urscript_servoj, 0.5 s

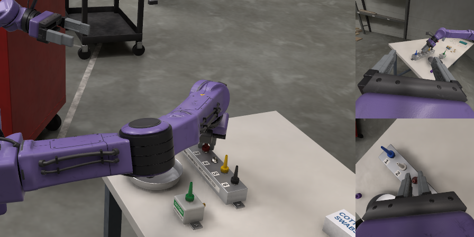R joints 99 19 74 68 93 59 -27, 660 -2 61, 29 43 -85, 82 -57 0, 19. L joints 113 124 78 129 -19 -47 131, 427 358 241, 74 -67 -11, -67 -74 0, 94. Torso joints 652. Camera -23 -1131 819, 41 78 -47, 90 -43 8
servoj([1.7244, 0.3365, 1.2963, 1.1917, 1.6222, 1.0238, -0.4667]) # right
rq_move(203) # right
servoj([1.9666, 2.1608, 1.3616, 2.2598, -0.3383, -0.8193, 2.2870]) # left
rq_move(0) # left
set_torso([0.652])

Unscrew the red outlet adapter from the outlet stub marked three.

servoj([1.6263, 0.1685, 1.3895, 0.7422, 1.8207, 1.4429, -1.5353]) # right
rq_move(255) # right
servoj([1.9661, 2.1606, 1.3626, 2.2618, -0.3394, -0.8177, 2.2877]) # left
